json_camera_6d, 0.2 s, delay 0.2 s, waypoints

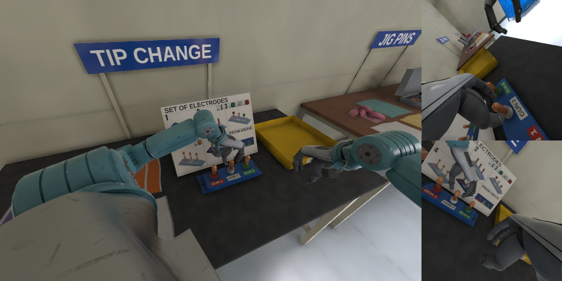R 294 105 484, 0 78 63, -13 -63 77, 35, tips 15 22 124, 21 71 125, 4 72 125. L 85 81 608, 1 78 63, -90 27 -33, 35, tips 15 -22 124, 22 -71 126, 4 -72 125. Base. Head 53 39. Camera 543, 0 -78 -63
{"right": {"position": [0.294, 0.105, 0.484], "rotation": [-0.992, 0.083, -0.097, -0.128, -0.625, 0.770], "gripper": 0.035, "thumb": [0.015, 0.022, 0.124], "index": [0.021, 0.071, 0.125], "middle": [0.004, 0.072, 0.125]}, "left": {"position": [0.085, 0.081, 0.608], "rotation": [0.426, 0.568, -0.704, -0.905, 0.272, -0.328], "gripper": 0.035, "thumb": [0.015, -0.022, 0.124], "index": [0.022, -0.071, 0.126], "middle": [0.004, -0.072, 0.125]}, "base": [0.000, 0.000, 0.000], "head": [0.921, 0.680]}

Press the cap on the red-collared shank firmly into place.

{"right": {"position": [0.294, 0.106, 0.484], "rotation": [-0.992, 0.076, -0.105, -0.130, -0.630, 0.765], "gripper": 0.035, "thumb": [0.015, 0.022, 0.124], "index": [0.021, 0.072, 0.125], "middle": [0.004, 0.072, 0.125]}, "left": {"position": [0.085, 0.063, 0.594], "rotation": [0.421, 0.565, -0.710, -0.907, 0.278, -0.317], "gripper": 0.035, "thumb": [0.015, -0.021, 0.125], "index": [0.021, -0.072, 0.125], "middle": [0.004, -0.072, 0.125]}, "base": [0.000, 0.000, 0.000], "head": [0.919, 0.680]}
